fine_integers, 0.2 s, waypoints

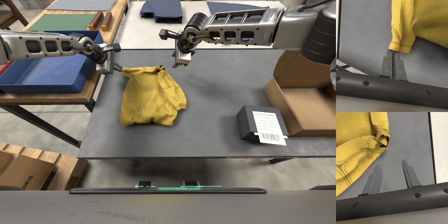R 616 -31 92, 46 26 -85, 88 0 47, 41. L 629 235 35, 45 -26 -85, -89 0 -47, 2. Base. Head 0 58. Camera 109 0 469, 53 0 -85, 0 -100 0
61586,-3109,9204,19644,20988,7826,4065,62938,23478,3529,-19745,21022,-7738,241,0,0,0,-17,10120

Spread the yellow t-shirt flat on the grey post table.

61489,-3172,9346,19659,21114,7718,4065,62951,23494,3515,-19741,21014,-7738,282,-3,4,3,-17,10113
